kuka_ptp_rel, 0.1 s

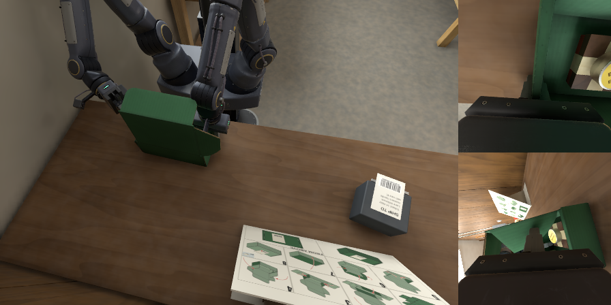R joints -3 10 -17 124 76 50 -43, 446 -123 988, 49 79 -37, -19 -32 -93, 0. L joints -56 35 -45 114 7 48 8, 381 99 858, -3 0 -100, -5 -100 0, 9. Torso joints 432. Base. Camera 776 260 1548, -44 -12 -89, -20 98 -4

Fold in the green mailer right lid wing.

R: PTP_REL {A1 -1.69, A2 0.78, A3 1.55, A4 0.70, A5 7.93, A6 -4.62, A7 -3.99}
L: GRIP(0.0)
